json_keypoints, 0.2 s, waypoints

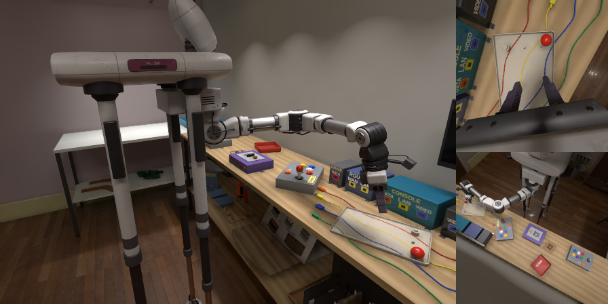R 554 -556 118, 15 -21 -97, -83 -56 -1, 44. Base. Camera -169 -961 525, 42 85 -31, 89 -45 -3
{"arm": {"points": [535.7, -530.5, 233.7, 580.2, -538.2, 118.1, 527.6, -574.0, 117.7]}, "base": [0.0, 0.0, 0.000]}

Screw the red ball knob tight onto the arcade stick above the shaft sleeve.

{"base": [-0.3, -31.3, 0.000]}
